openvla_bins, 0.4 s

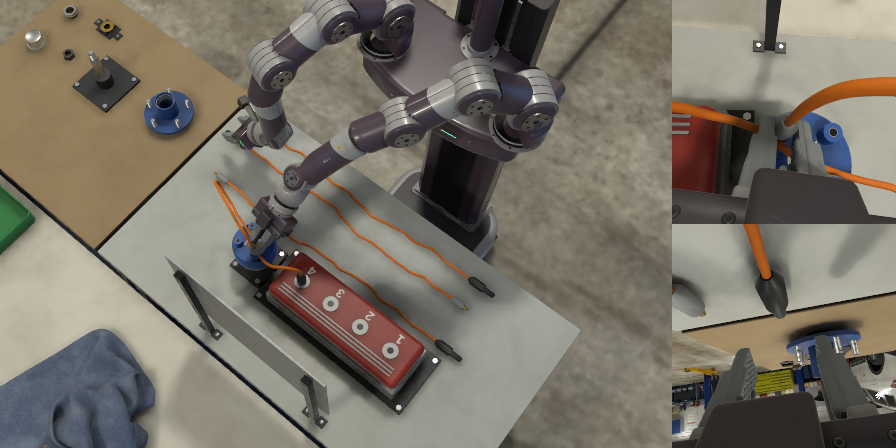R -273 -258 2066, -57 -15 81, -63 71 -31, 52. L -191 52 1818, -51 71 49, -66 -68 30, 16. Base. Camera 1852, -1 -41 -91

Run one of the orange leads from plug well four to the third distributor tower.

128 128 128 128 128 128 142 128 132 135 128 128 128 0 128 128 128
